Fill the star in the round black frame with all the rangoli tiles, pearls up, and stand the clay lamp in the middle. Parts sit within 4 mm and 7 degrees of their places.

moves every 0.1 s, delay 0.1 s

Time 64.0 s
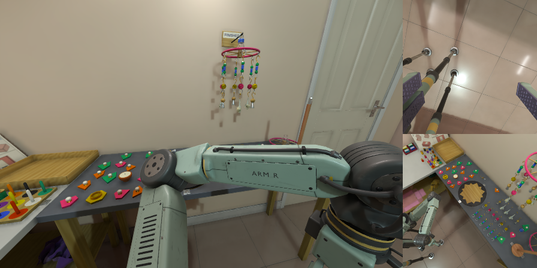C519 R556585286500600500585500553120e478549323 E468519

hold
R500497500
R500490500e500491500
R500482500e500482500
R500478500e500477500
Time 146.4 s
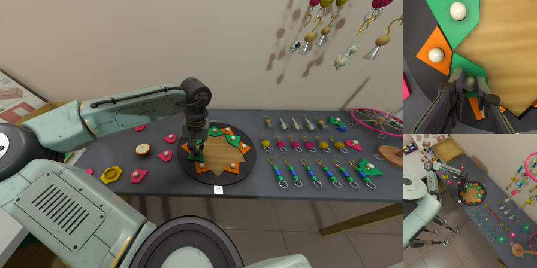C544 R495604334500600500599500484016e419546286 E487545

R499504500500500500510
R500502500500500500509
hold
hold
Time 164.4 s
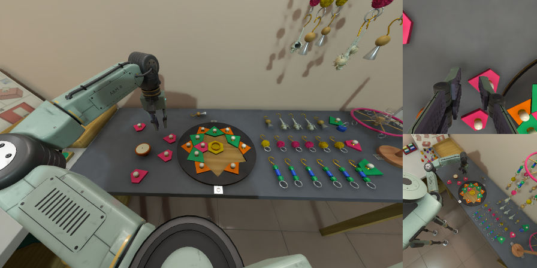C544 R455596365500600500599500514025e417552285 E487545

R450500522e502503506
R450500522e504502509
R455503520
R462506517
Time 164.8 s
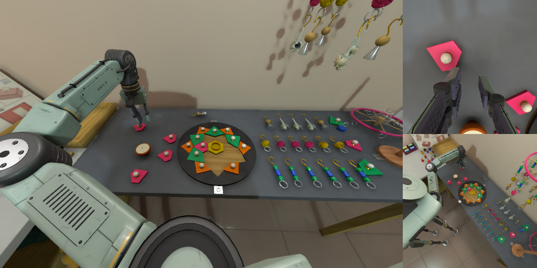C544 R431596375500600499599500514025e418553287 E487545

R476509511
R491511505500499501500
R499508501
hold
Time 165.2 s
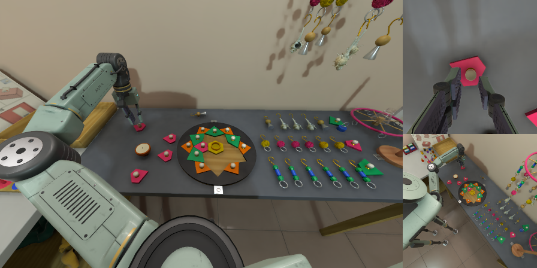C544 R422600379500600499599500515025e419556291 E487545

R501500500501500500500
hold
R500501501
R500508501
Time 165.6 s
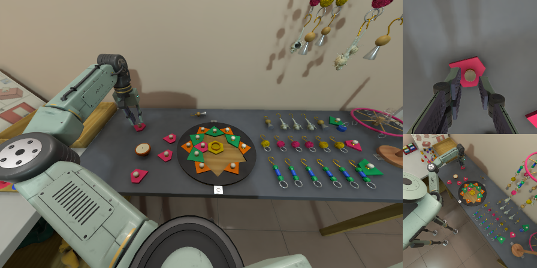C544 R422600379500600500599500515025e418557290 E487545

R501516501
R500517500
R500513500e498504498
R500507500e499501498
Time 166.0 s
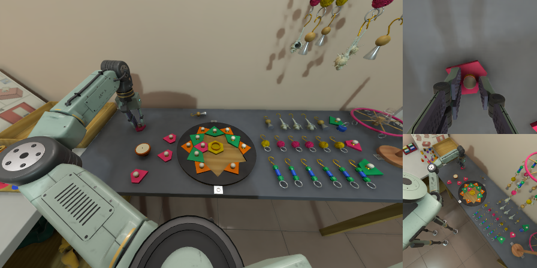C544 R422606379500600500599500515025e418560290 E487545

Re500499500
hold
R500500500500500500475
R500500500
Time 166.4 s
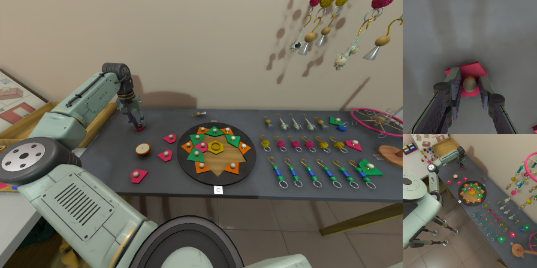C544 R422607379500600500599500515025e417560290 E487545

hold
hold
hold
hold
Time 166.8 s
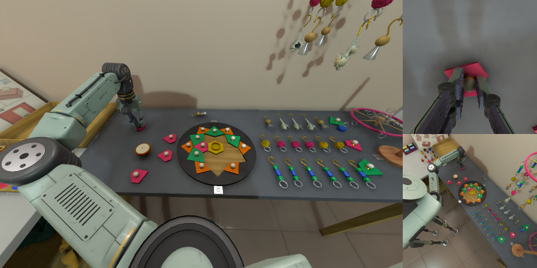C544 R422607379500600500599500515016e417560290 E487545

R500497500
R500491500
R504482499500503500500
R510473498500507500500
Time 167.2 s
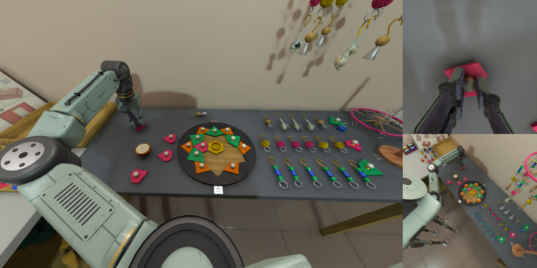C544 R422604379500600500599500515016e418559290 E487545

R522472495500510500500
R537480490500511500500e502487497
R547491488499512500500e501491496
R551497487499512500500e501495499
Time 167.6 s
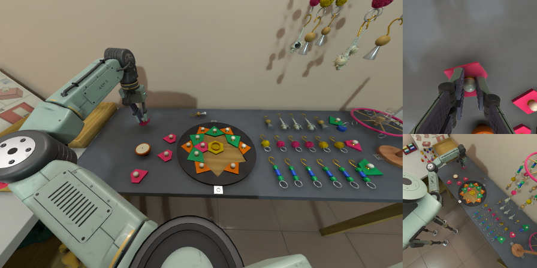C544 R434594376499600500600501500016e419554289 E487545

R552500487499511499500e501499501
R553501487500511499500e502499503
R553500487500512499500e504499507
R552500487499512499500e506499510
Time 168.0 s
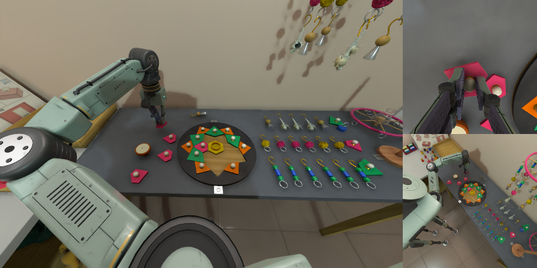C544 R456594370499600501599501483016e419553290 E487545

R550501487499511499500e508498512
R551501488500511500500e510498515
R551500487500511500500e511498516
R550500487500511499500e513498518
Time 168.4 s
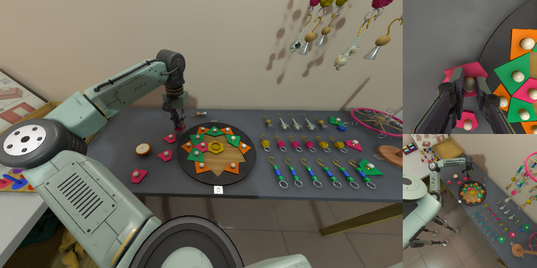C544 R478594365499600500594501466016e423551295 E487545

R550500488500511499500e515497519
R551500488499511499500e518496521
R547505488499511500500
R538513490500511500500
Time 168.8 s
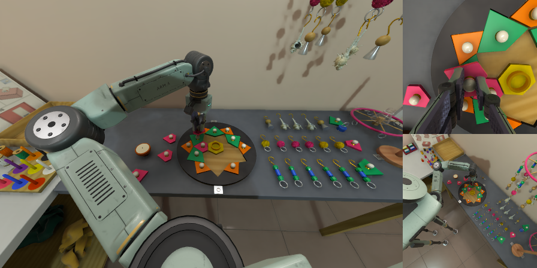C544 R500594359499600500588500452016e429550303 E487545

R526517493500510499500
R511516497500508499500
R503511499500506499500
R500505500
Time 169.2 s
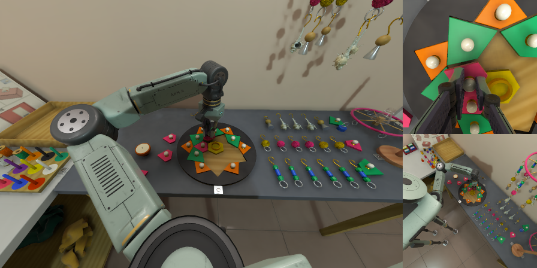C544 R509601357500600500580500440016e434553309 E487545

hold
hold
R499503500500501500500
R499506500500502500500
R500508500
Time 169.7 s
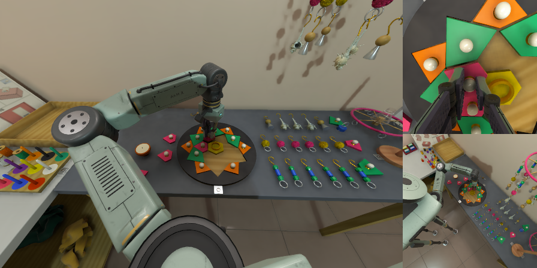C544 R509602357500600500579500438016e433554309 E487545

R500507500e500500500
R500505500
R500503500500500500510
R500502500500500500509
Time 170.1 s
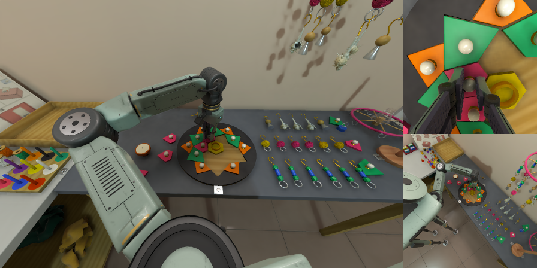C544 R509605357500600500578500438016e433555309 E487545

hold
hold
R500499500
R500494500
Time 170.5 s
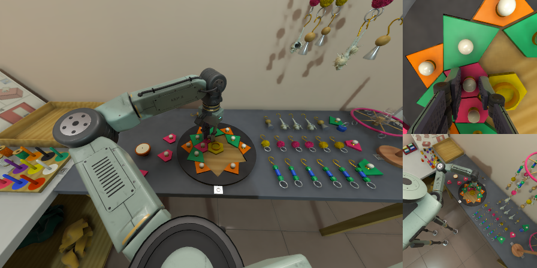C544 R509606357500600500578500438025e433555309 E487545

R499488499
R492480494
R483476488
R471482481500499500500e480493473
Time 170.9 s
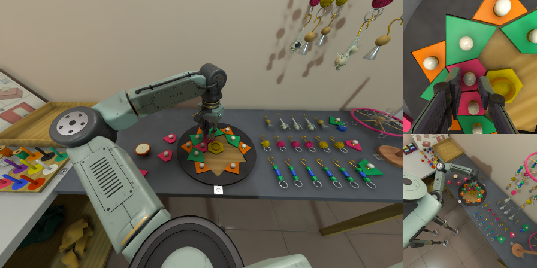C544 R507601356500600500578500438025e432553308 E487545

R461491475e472499463
R456497471e469506458
R456500470e471507455
R456501471e475494446
